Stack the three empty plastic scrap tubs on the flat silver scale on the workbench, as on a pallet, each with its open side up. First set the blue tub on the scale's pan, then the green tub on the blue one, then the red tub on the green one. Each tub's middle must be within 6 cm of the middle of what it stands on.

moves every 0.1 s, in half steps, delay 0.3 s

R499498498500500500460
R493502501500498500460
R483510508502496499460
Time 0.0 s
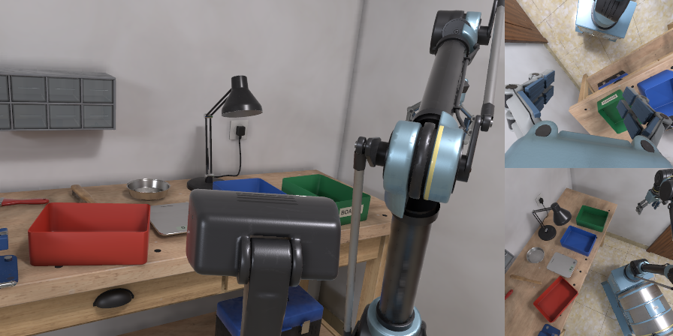C516 R623544516500600500404500528120

R464522523502490499460
R445534537500486500477
R431544545500482500500
R424548549501480502500
R422548550501480502500
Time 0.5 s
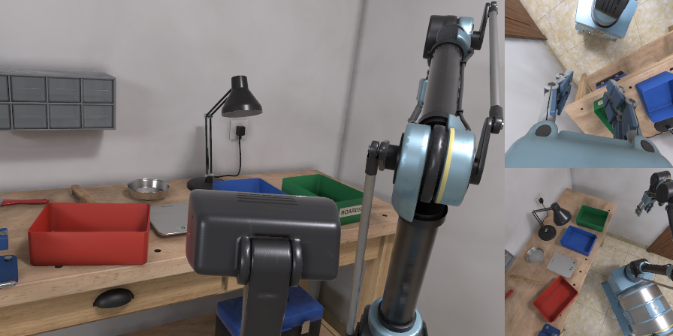C516 R618548520501600500403501523063

R424548552501480502500
R422548553501480502500
R422548553501480502500
R422548553500480503500
R422548550500480503500
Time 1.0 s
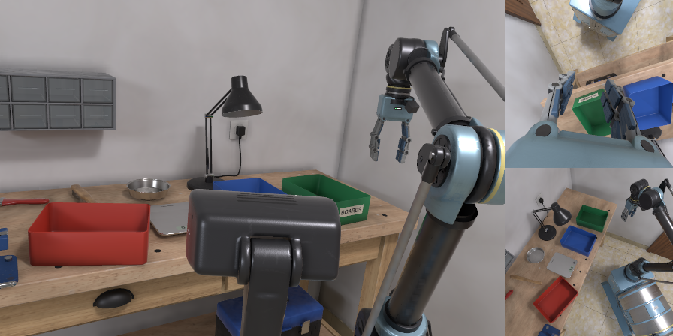C516 R598561534501600500400501505060

R424548552501480502500
R424548552501480502500
R422548553500480503500
R422548553500480503500
R424548552501480502500
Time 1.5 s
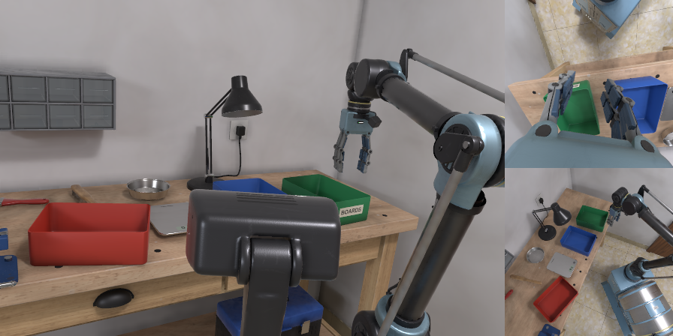C516 R578575549501600500401501486060

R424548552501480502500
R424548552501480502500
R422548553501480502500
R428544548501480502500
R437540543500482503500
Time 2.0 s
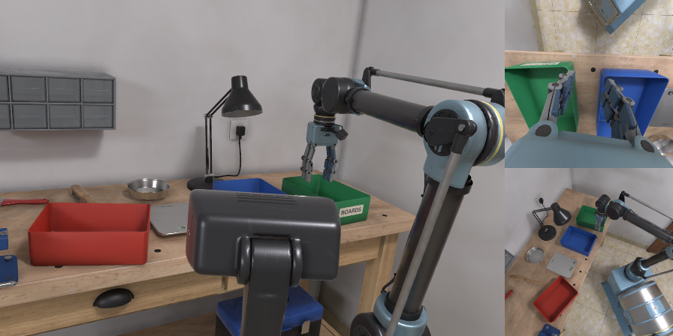C516 R557589563501600500405501468060

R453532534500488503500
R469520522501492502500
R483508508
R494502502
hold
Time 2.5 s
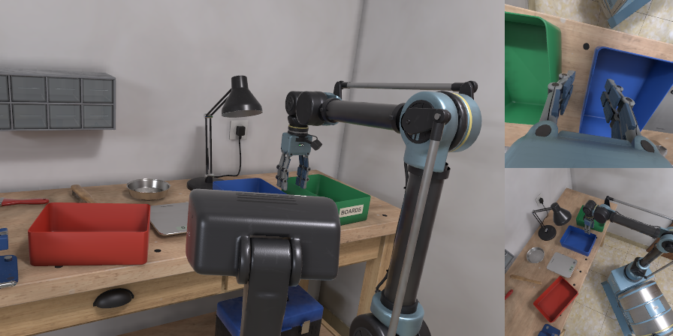C516 R541600575500600500411500454060

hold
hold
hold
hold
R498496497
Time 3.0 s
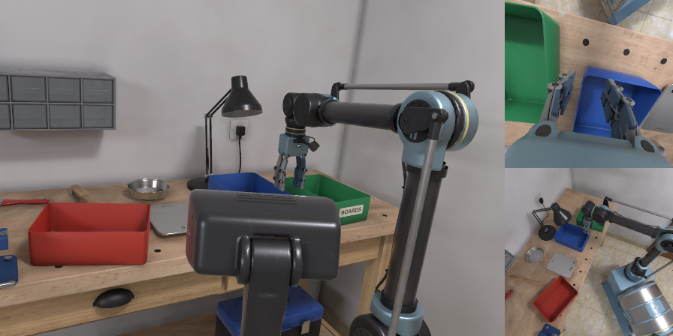C516 R540601576500600500412500453060

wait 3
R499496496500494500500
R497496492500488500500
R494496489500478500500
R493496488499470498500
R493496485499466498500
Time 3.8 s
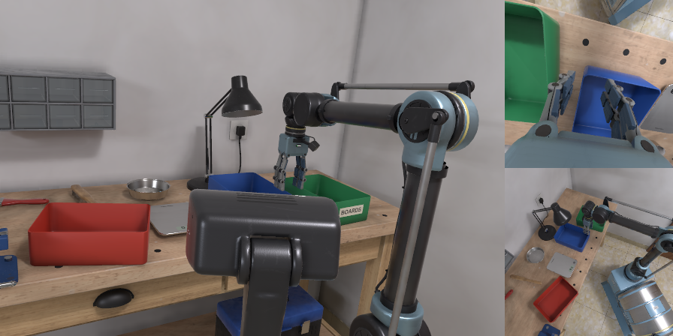C516 R540600576500600500412500452060

R493496485500464500500
R492494483500462500500
R491494485500462500500
R493494485500464500500
R493496485500464500500
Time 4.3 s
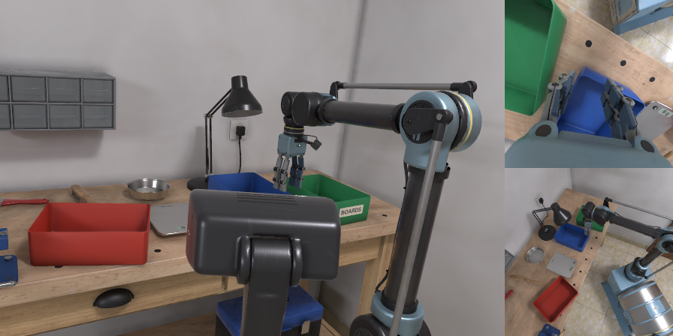C516 R538600573500600500429500430060

R492496483500462500500
R491496485500462500500
R492494486500464500500
R490496487500464500500
R490496487500464500500
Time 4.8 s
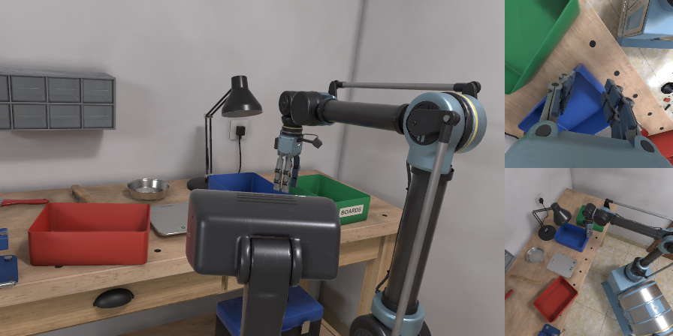C516 R536599569500600500458500409060

R490496487500464500500
R490496487500462500500
R489498489500462500500
R489498489500464500500
R487498490500464500500
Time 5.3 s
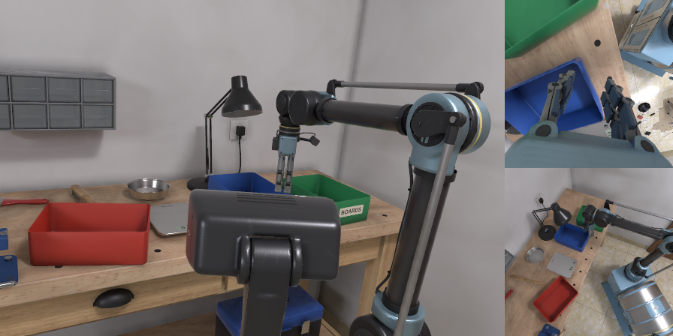C516 R534598566500600500491500400060

R487500493500464500500
R484502492500464500500
R475504494500466500500
R469508496500472500500
R469510499500480500500
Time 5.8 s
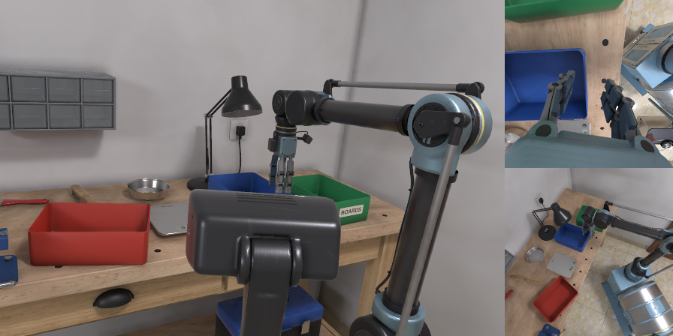C516 R531598564500600500526500403060

R473508498500488500500
hold
R496498498
R499498498
hold
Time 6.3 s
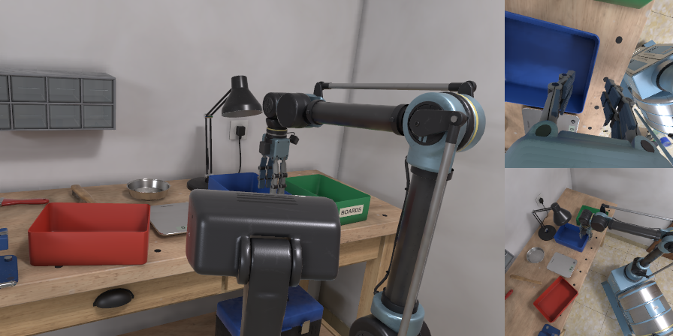C516 R524601564501600500548500412060

R500500497
R499510496501500502500
R499524493
R499538493
R501550494
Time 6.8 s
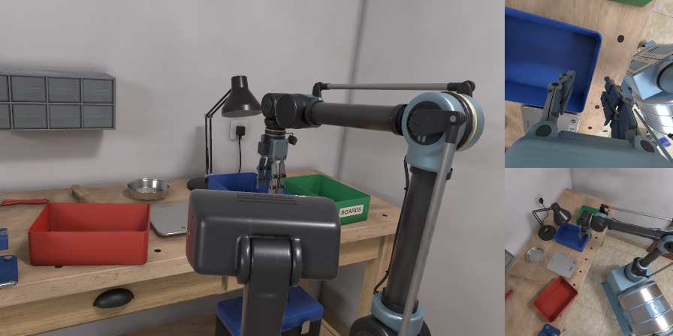C516 R523601564500600500548500412060

R500554497
R500550497
R498536497
R498522497
R499510498
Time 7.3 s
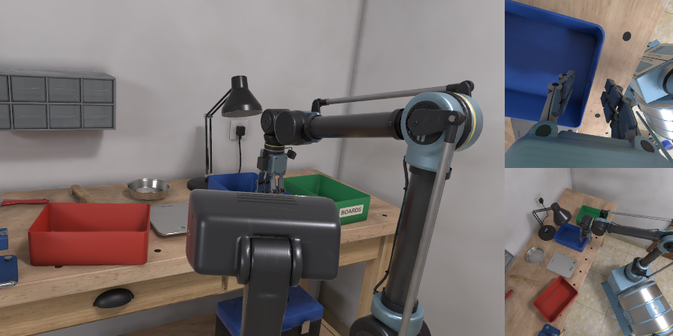C516 R523614563500600500548500412060

hold
hold
R499496498500500500460
R499498498500500500460
R499498498500500500460
R499498498500500500460
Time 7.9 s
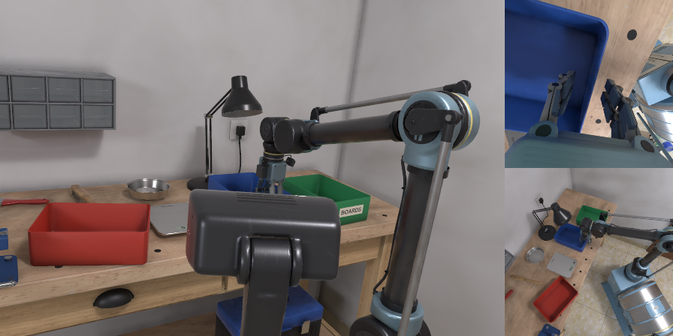C516 R523619563500600500548500412060

R499498498500500500475
hold
hold
hold
hold
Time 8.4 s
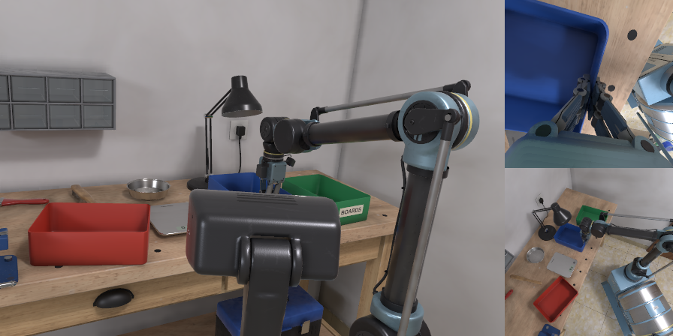C516 R523619563500600500548500412003

hold
R503488498
R507474499
R514452502
R516434501502502499500
R504418489503508500500
R486418475501514502500
R457444457501522502500
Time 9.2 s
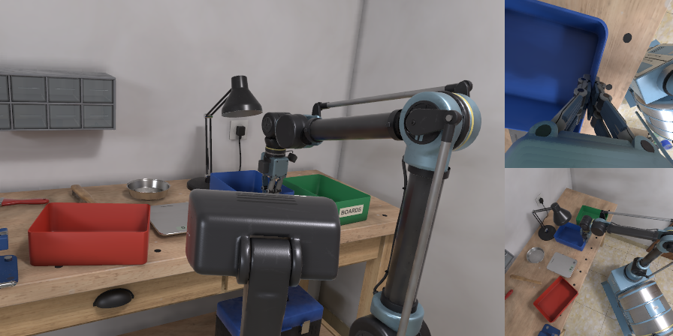C516 R525613564500600499548499412003

R430474445501530502500
R414492445501534502500
R411500450501534502500
R407504458500534503500
R405502465500534503500
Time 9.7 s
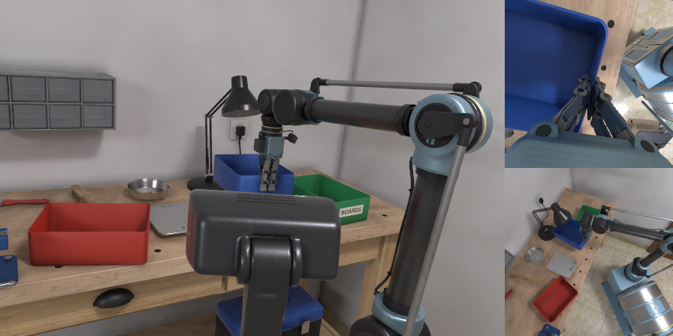C516 R518597556500600500532500405003

R402502472500534503500
R400502476501534502500
R401502480501534502500
R401502486501534502500
R400502489501534502500
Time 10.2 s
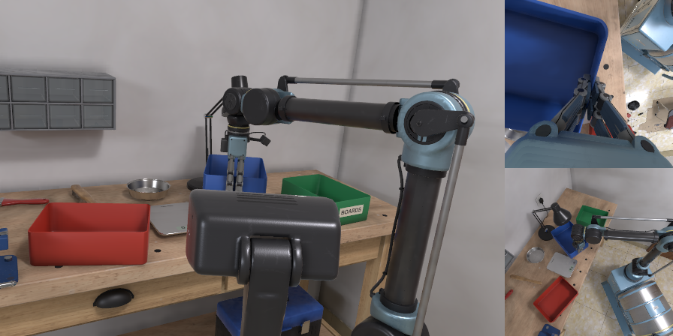C516 R493598546501600499499499400003

R399502490501534502500
R397500491501534502500
R398500493501534502500
R400502492501534502500
R401506490501532502500
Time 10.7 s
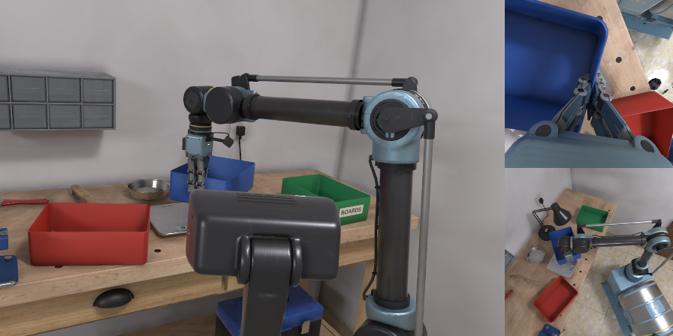C516 R466599543501600499467500406003

R411512490503530500500
R427518491503524500500
R449518494501516502500
R471514495501510502500
R488506497
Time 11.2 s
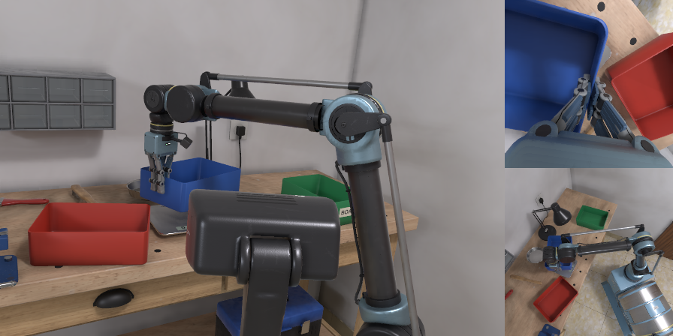C516 R440601541500600499439500421003

hold
hold
R500496497503500498500
hold
hold
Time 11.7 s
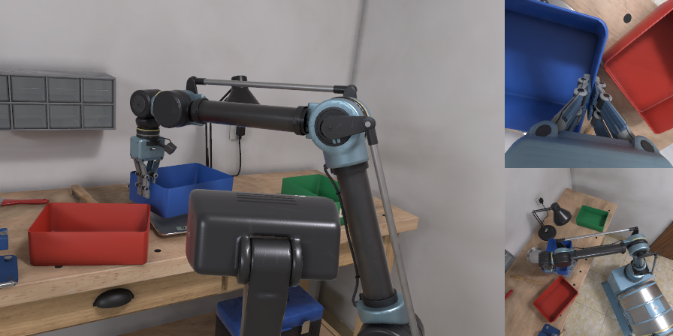C516 R432605540499600499432499426003

R499506496
R501516494
R499524493
R499528493
R501526494
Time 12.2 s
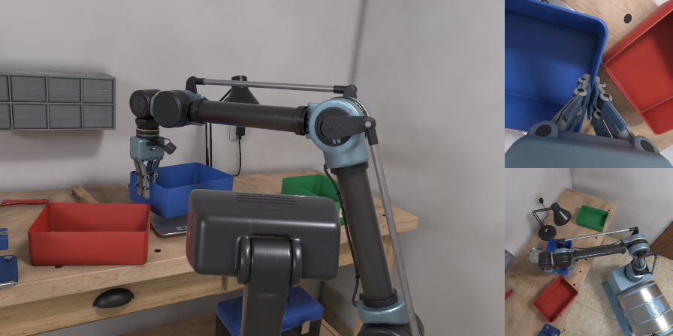C516 R432605540499600500432500427003

R500520497
R500512497
R499506498
hold
hold
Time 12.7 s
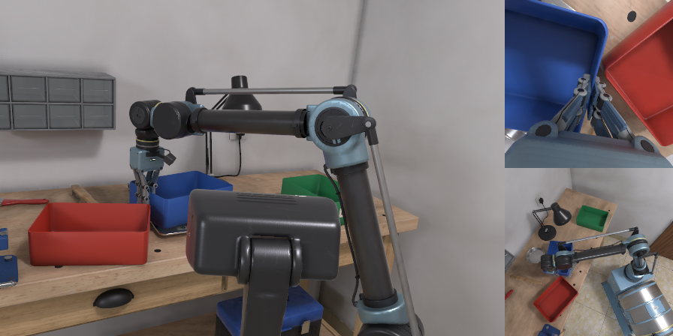C516 R432612539499600500432500426003

R500498497
hold
hold
hold
R499498498500500500511
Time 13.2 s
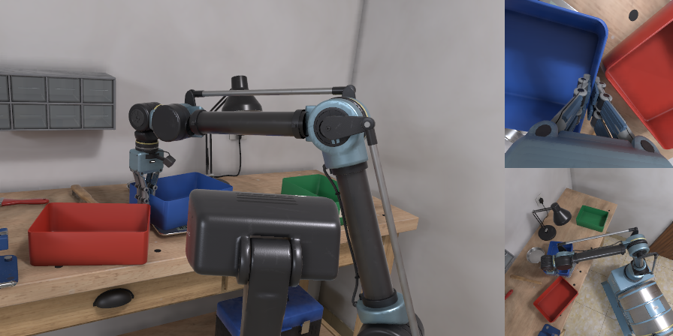C516 R432614539500600500432500426003

hold
hold
hold
hold
hold
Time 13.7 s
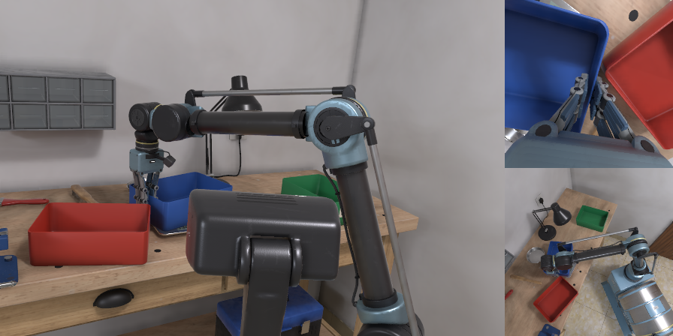C516 R432614539500600500432500426017

R500484497
R500464497499500498500
R500434497
R506414501500500500540
R532414503500502500540
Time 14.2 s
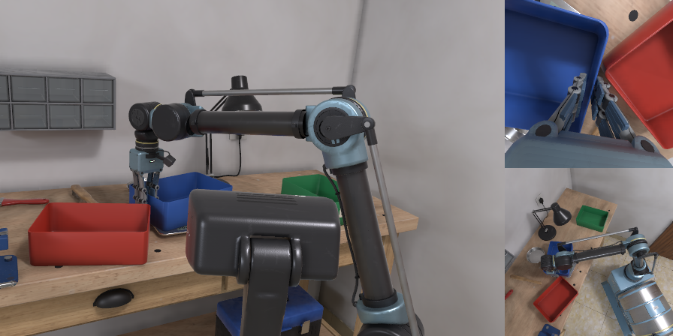C516 R432612539500600500432500426017

R562430505500504500540
R589458507501504502530
R603486509501506502500
R609502510502506499500
R610506511500506497500
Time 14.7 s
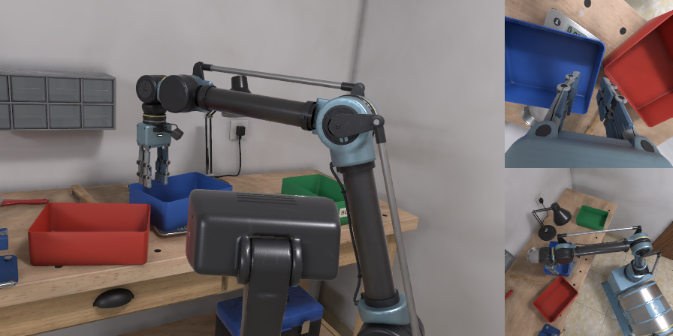C516 R439593540501600499431500427054

R611506513500506497500
R609506514502506499500
R608504515502506499500
R607504518499506498500
R608506522499508498500
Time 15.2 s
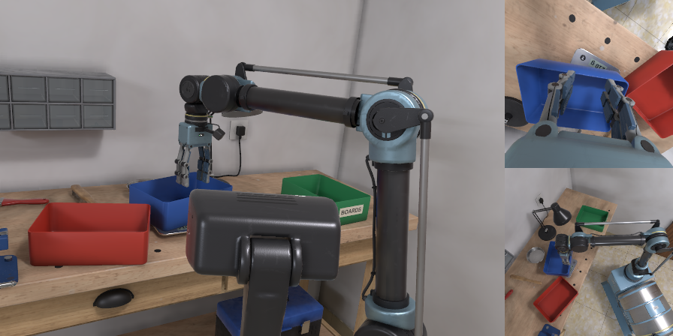C516 R468592543500600500427500431060

R608506525502508499500
R604506530502506499500
R603506534500506497500
R600506541500506497500
R598504545502506499500
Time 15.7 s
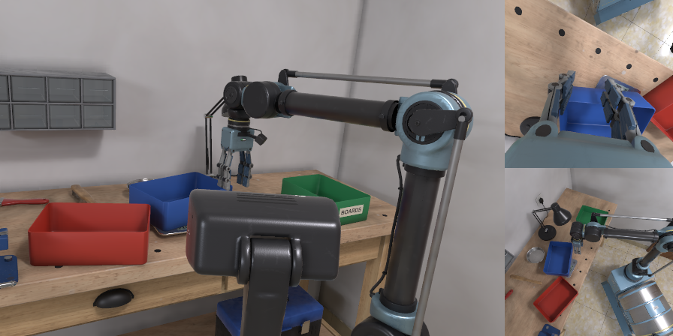C516 R498594549499600499423499436060

R596504555502506499500
R592504560500508497500
R587504567502508496500
R581504572502506496500
R576506578502504499500
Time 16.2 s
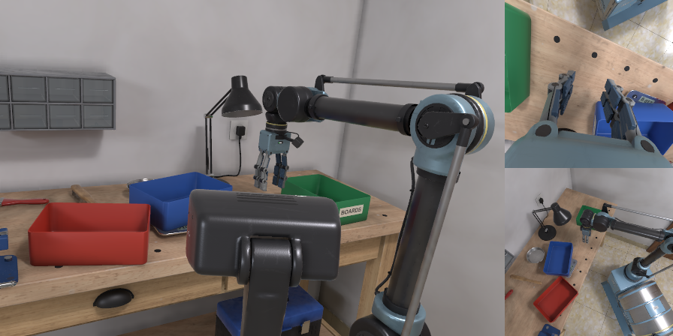C516 R525596560499600499420499440060

R571508582502504499500
R560510578502504499500
R548512569500504497500
R534510550
R518508529
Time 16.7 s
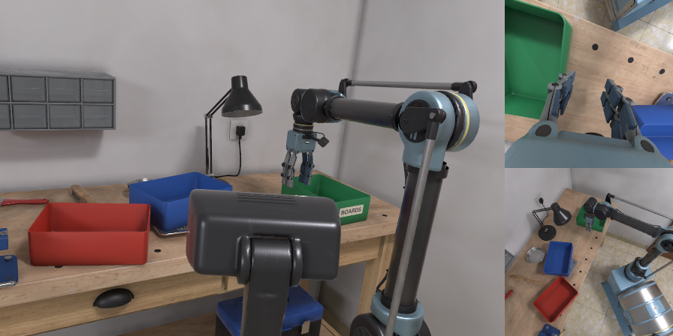C516 R547598580499600499417499445060

R507504512
hold
hold
hold
R500508503503500500500
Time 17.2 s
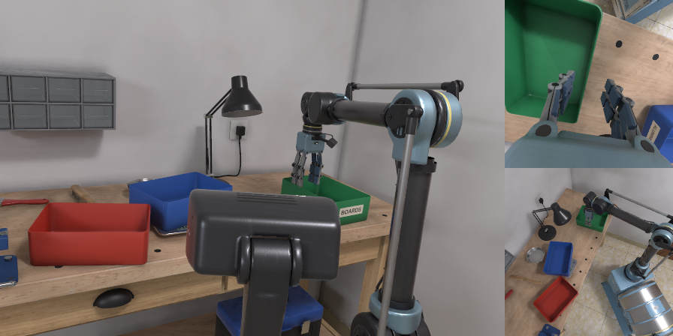C516 R556601591500600499416500446060

R501524507
R501540507
R499550506
R500554500
R500550497
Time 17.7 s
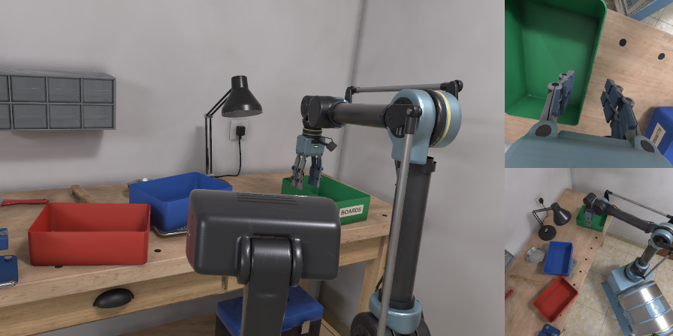C516 R556605593500600500416500446060

R499536498
R499522498
R499508498
hold
R499498498500500500460
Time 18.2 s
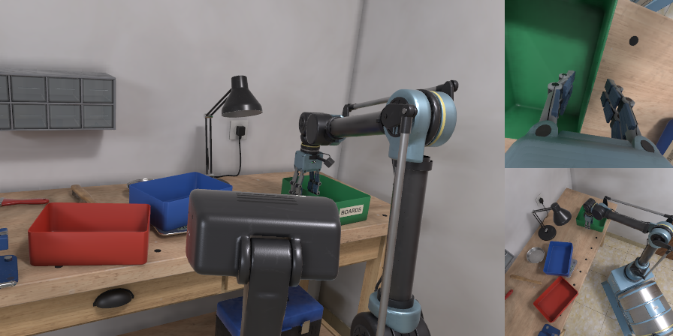C516 R556617593500600500416500446060

R499498498500500500460
R499498498500500500460
R500498497500500500460
hold
hold
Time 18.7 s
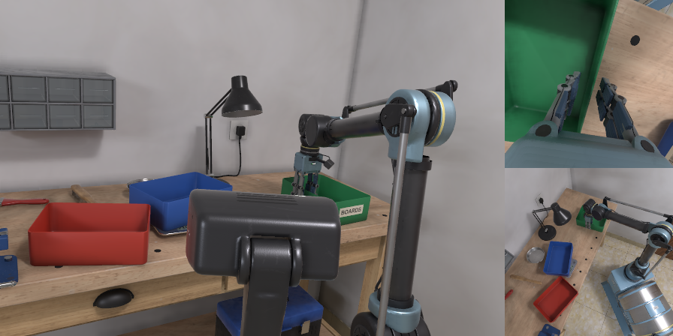C516 R556618593500600500416500446028

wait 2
R499486498
R499472498
R498448497
R495428494
R485412481
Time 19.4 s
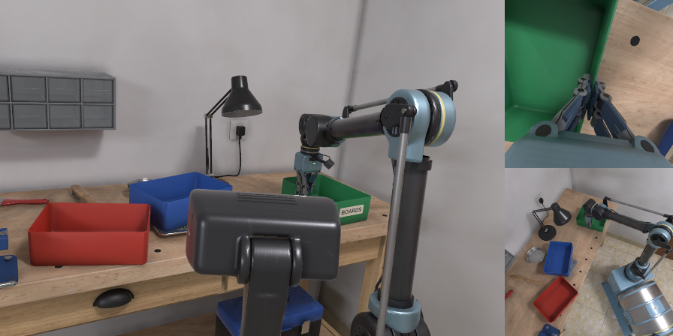C516 R556618593500600500416500446003

R476412466
R460428445
R446448430
R436462423
R431468424
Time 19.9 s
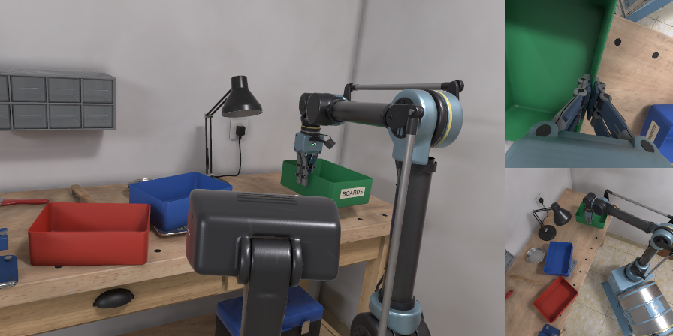C516 R553599590500600500416500446003

R428470427
R425472432
R421474434
R417476438498496501500
R413478440498494501500
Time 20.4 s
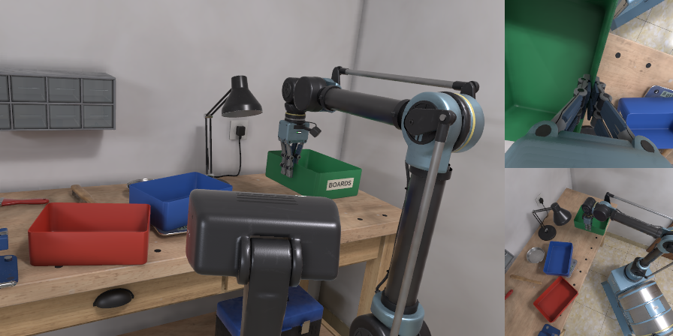C516 R536588571501600500416501446003

R410480446500494500500
R405484449500494500500
R403486453500492500500
R401488460500492500500
R399490464500492503500
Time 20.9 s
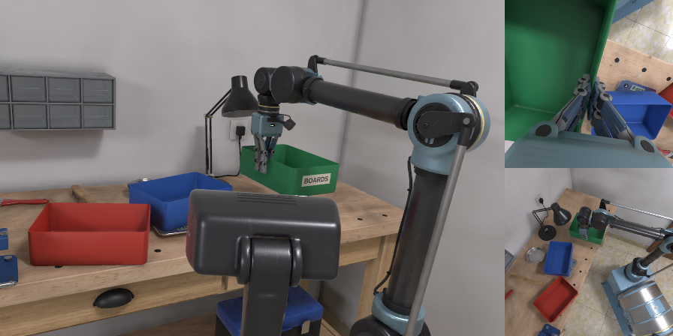C516 R514582555501600500417501444003

R397494471500492503500
R396494474500492500500
R394498481500492500500
R394500484500492500500
R393504489500494500500
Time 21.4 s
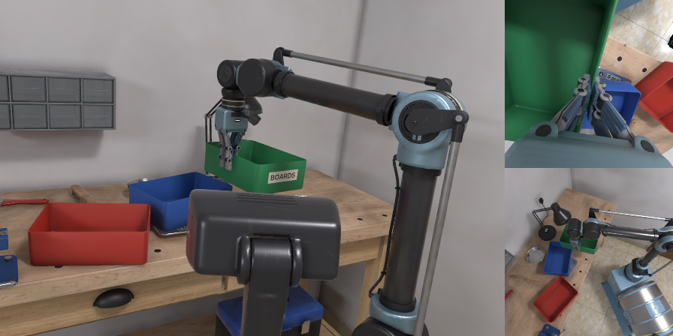C516 R487580545500600500422500438003

R394506494500494500500
R395506498500492500500
R394508501501492502500
R404508503501494502500
R420508504502496499500
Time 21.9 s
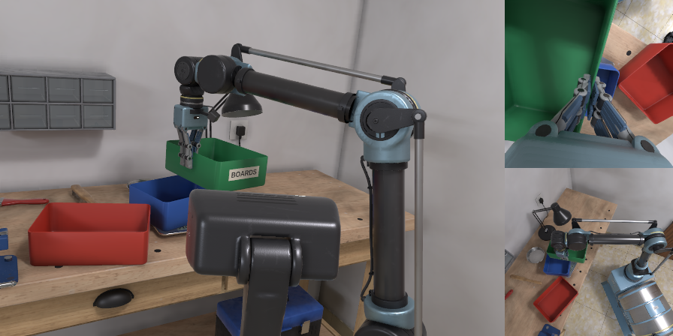C516 R459580542500600500426500433003

R442506504502498499500
R464504503500498500500
R484500499501498502500
hold
hold
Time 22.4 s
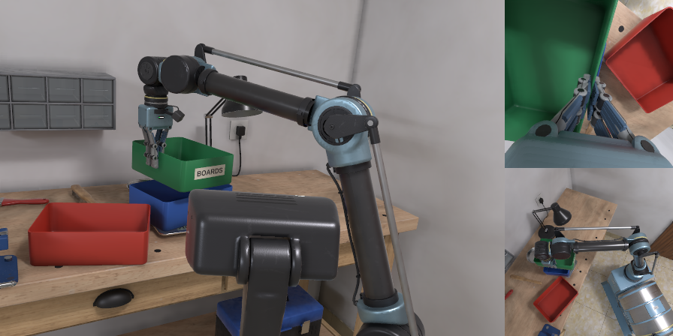C516 R436583544501600500429500429003

R499498498
R499500498
R499506498502500496500
R500512497
R500520497
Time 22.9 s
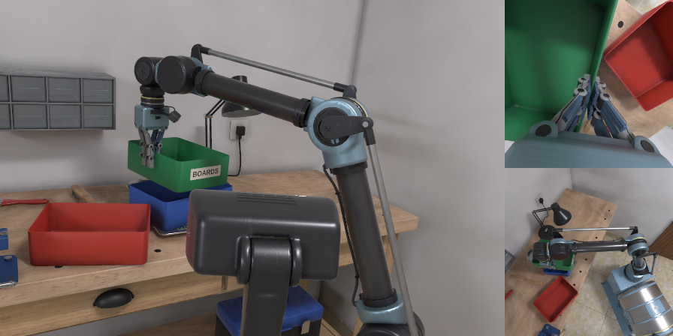C516 R434583544499600500430499429003

R500524497
R499522498
R499516498
R500510497
R500504497
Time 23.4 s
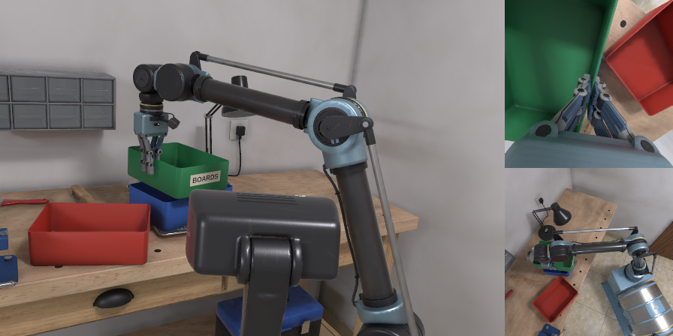C516 R434588544501600500430501429003

hold
R499498498
hold
hold
R500500497500500500540
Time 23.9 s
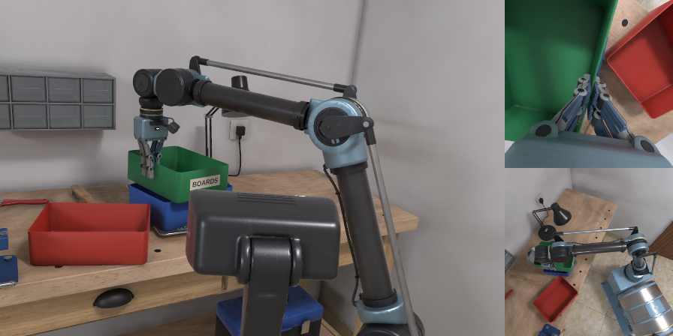C516 R434591544501600500430501429003

R500498497500500500540
R499498498500500500540
R499498498502500499531
hold
R499498496500500500500
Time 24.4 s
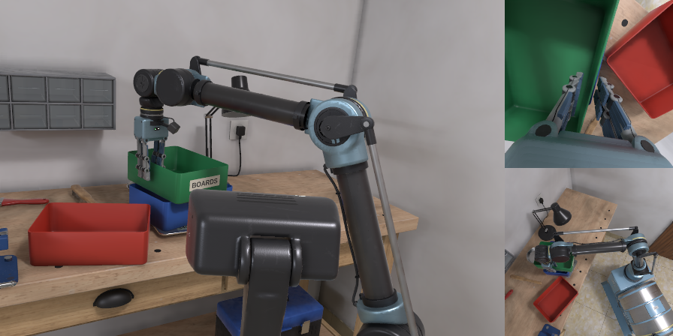C516 R434591544500600500430500429043

hold
hold
hold
R499484498
R499464498
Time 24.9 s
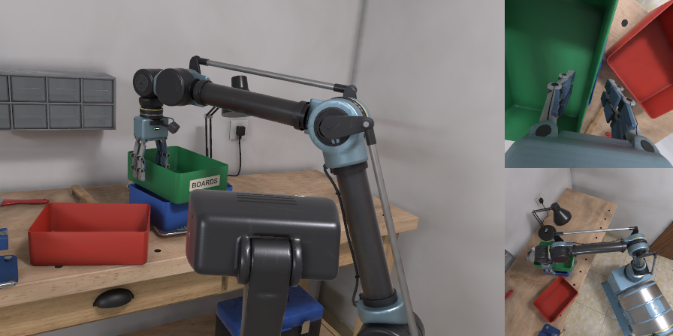C516 R434591544501600500430501429061

R498436497
R494418489501496502500
R482424463501486502500
R469446438500474500500
R463480420500466500500
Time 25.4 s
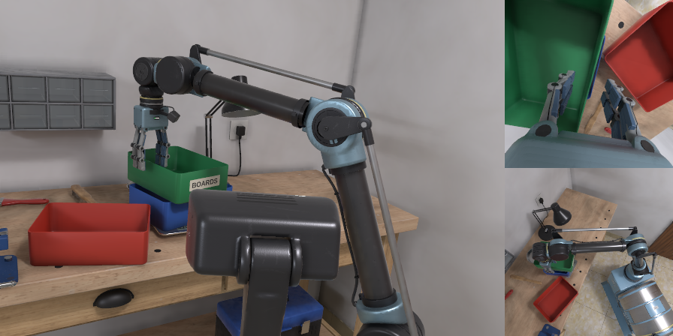C516 R434581544501600500430501428061

R463508413500464500500
R465528409500464500500
R466536407500462500500
R471540406498462501500
R473544407497464500500
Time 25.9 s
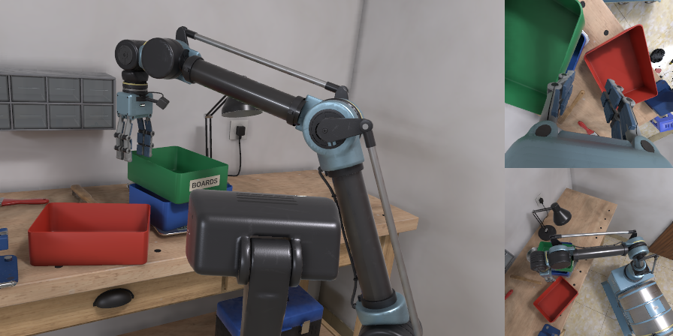C516 R426574526500600501452501412061

R476548407499464498500
R476552407500464500500
R477554409498464501500
R479554410498464501500
R480548419499468498500
